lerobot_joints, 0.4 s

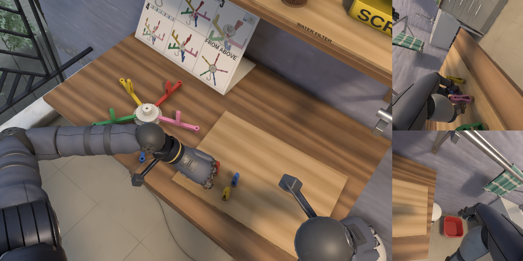R joints 94 13 -74 93 -122 98 -106, 561 29 282, 0 0 -100, 100 0 0, 96, tips 15 -12 123, 21 106 124, 4 106 125, -13 107 122, -28 104 102. L joints -15 62 7 119 70 -48 -48, 462 348 53, 41 16 -90, -50 86 -7, 0, tips 21 -43 123, 22 -71 127, 6 -36 72, -10 -40 66, -21 -39 60. Torso joints 684. Camera 226 -43 957, 26 49 -83, 91 -40 4
{"right_j1.pos": 93.5, "right_j2.pos": 12.6, "right_j3.pos": -74.4, "right_j4.pos": 93.5, "right_j5.pos": -122.4, "right_j6.pos": 98.1, "right_j7.pos": -106.0, "right_grip.pos": 100, "right_thumb_x.pos": 15.0, "right_thumb_y.pos": -12.0, "right_thumb_z.pos": 123.1, "right_index_x.pos": 21.1, "right_index_y.pos": 105.6, "right_index_z.pos": 124.2, "right_middle_x.pos": 4.0, "right_middle_y.pos": 106.3, "right_middle_z.pos": 125.3, "right_ring_x.pos": -12.5, "right_ring_y.pos": 106.7, "right_ring_z.pos": 121.6, "right_little_x.pos": -28.1, "right_little_y.pos": 104.3, "right_little_z.pos": 102.2, "left_j1.pos": -15.1, "left_j2.pos": 61.5, "left_j3.pos": 6.7, "left_j4.pos": 119.4, "left_j5.pos": 70.3, "left_j6.pos": -48.2, "left_j7.pos": -48.1, "left_grip.pos": 0, "left_thumb_x.pos": 20.6, "left_thumb_y.pos": -42.8, "left_thumb_z.pos": 123.1, "left_index_x.pos": 22.4, "left_index_y.pos": -71.1, "left_index_z.pos": 127.4, "left_middle_x.pos": 6.0, "left_middle_y.pos": -36.0, "left_middle_z.pos": 71.8, "left_ring_x.pos": -10.0, "left_ring_y.pos": -40.2, "left_ring_z.pos": 65.9, "left_little_x.pos": -21.0, "left_little_y.pos": -39.2, "left_little_z.pos": 59.6, "t1.pos": 684.4}

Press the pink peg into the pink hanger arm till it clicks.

{"right_j1.pos": 93.5, "right_j2.pos": 12.6, "right_j3.pos": -74.4, "right_j4.pos": 93.5, "right_j5.pos": -122.4, "right_j6.pos": 98.1, "right_j7.pos": -106.0, "right_grip.pos": 100, "right_thumb_x.pos": 14.9, "right_thumb_y.pos": -12.0, "right_thumb_z.pos": 123.1, "right_index_x.pos": 21.1, "right_index_y.pos": 105.6, "right_index_z.pos": 124.3, "right_middle_x.pos": 3.9, "right_middle_y.pos": 106.3, "right_middle_z.pos": 125.3, "right_ring_x.pos": -12.6, "right_ring_y.pos": 106.7, "right_ring_z.pos": 121.6, "right_little_x.pos": -28.2, "right_little_y.pos": 104.3, "right_little_z.pos": 102.2, "left_j1.pos": -15.0, "left_j2.pos": 62.4, "left_j3.pos": 7.9, "left_j4.pos": 120.3, "left_j5.pos": 70.9, "left_j6.pos": -49.2, "left_j7.pos": -47.0, "left_grip.pos": 0, "left_thumb_x.pos": 21.7, "left_thumb_y.pos": -50.4, "left_thumb_z.pos": 119.7, "left_index_x.pos": 22.1, "left_index_y.pos": -67.7, "left_index_z.pos": 127.0, "left_middle_x.pos": 6.0, "left_middle_y.pos": -36.7, "left_middle_z.pos": 71.2, "left_ring_x.pos": -10.1, "left_ring_y.pos": -39.4, "left_ring_z.pos": 66.5, "left_little_x.pos": -20.7, "left_little_y.pos": -39.2, "left_little_z.pos": 59.6, "t1.pos": 684.5}
